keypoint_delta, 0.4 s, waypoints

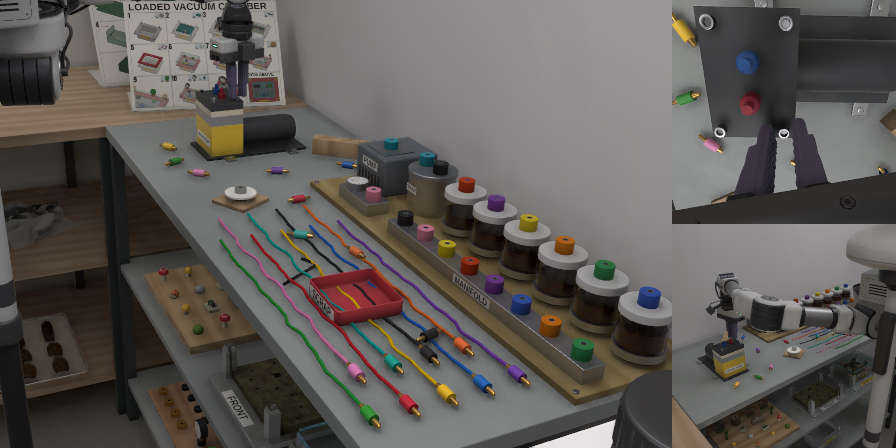R -191 534 1853, 0 100 0, 76 0 65, 15. Base. Camera 680, 2 41 91, 100 -5 0

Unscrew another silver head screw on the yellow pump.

R500497499492500531508500472
